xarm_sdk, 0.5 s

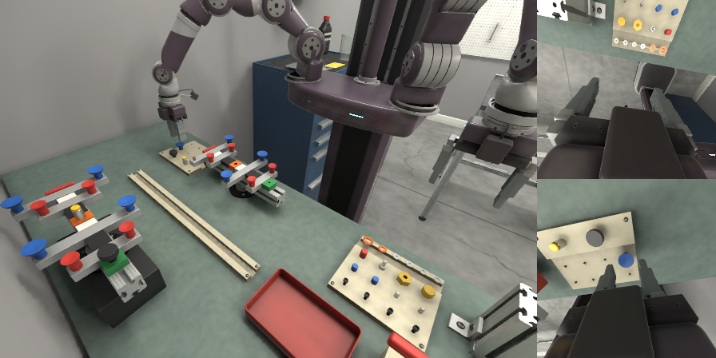R 431 -472 65, 0 0 -100, 1 -100 0, 43. L 320 370 219, 0 1 -100, 0 -100 -1, 94. Base. Camera 837 317 501, -61 -51 -61, -66 75 3
right.set_servo_cartesian([431.0, -472.4, 64.7, -179.8, 0.3, 0.6])
right.set_gripper_position(391)
left.set_servo_cartesian([320.0, 369.6, 219.3, -179.6, -0.1, 0.0])
left.set_gripper_position(850)
base.move(0.0, 0.0, 0.0)

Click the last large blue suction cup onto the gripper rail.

right.set_servo_cartesian([431.6, -471.1, 55.3, -179.9, 0.2, 0.6])
left.set_servo_cartesian([320.3, 369.4, 219.2, -179.6, -0.1, 0.0])
base.move(0.1, 0.0, 0.0)
